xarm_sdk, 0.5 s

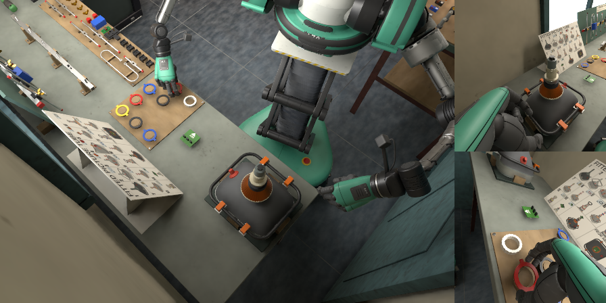R 260 -451 29, -5 11 -99, 89 45 1, 48, tips 15 14 125, 24 78 126, 6 78 126, -10 40 65, -21 40 59. L 512 197 265, -30 -37 -88, -78 62 1, 21, tips 15 -21 125, 15 -72 125, 6 -43 74, -10 -40 66, -21 -39 60. Base. Camera 932 95 1152, -40 -19 -90, -42 91 0
right.set_servo_cartesian([259.6, -450.7, 29.4, 179.6, -6.8, 116.8])
right.set_gripper_position(428)
right.move_thumb(15.3, 14.3, 124.6)
right.move_index(24.0, 77.7, 125.6)
right.move_middle(6.1, 77.7, 125.8)
right.move_ring(-9.6, 40.2, 64.7)
right.move_little(-21.0, 39.5, 58.6)
left.set_servo_cartesian([512.0, 197.2, 265.5, 179.5, -28.5, -128.1])
left.set_gripper_position(190)
left.move_thumb(15.0, -21.1, 124.7)
left.move_index(15.1, -71.9, 125.1)
left.move_middle(5.9, -43.2, 74.4)
left.move_ring(-9.7, -40.4, 66.1)
left.move_little(-21.4, -38.8, 59.6)
base.move(0.0, 0.0, 0.0)

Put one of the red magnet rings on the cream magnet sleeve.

right.set_servo_cartesian([311.7, -386.7, 96.1, 179.6, -6.8, 116.9])
right.set_gripper_position(288)
right.move_thumb(15.3, 17.3, 124.6)
right.move_index(23.9, 75.6, 125.6)
right.move_middle(6.0, 75.7, 125.8)
right.move_ring(-9.6, 40.1, 64.5)
right.move_little(-20.7, 39.7, 58.5)
left.set_servo_cartesian([512.1, 197.5, 265.4, 179.5, -28.6, -128.1])
left.set_gripper_position(189)
left.move_thumb(15.1, -20.8, 124.5)
left.move_index(14.9, -71.9, 125.0)
left.move_middle(5.7, -43.3, 73.8)
left.move_ring(-9.7, -40.5, 66.2)
left.move_little(-21.0, -39.3, 59.3)
base.move(0.1, 0.2, 0.0)
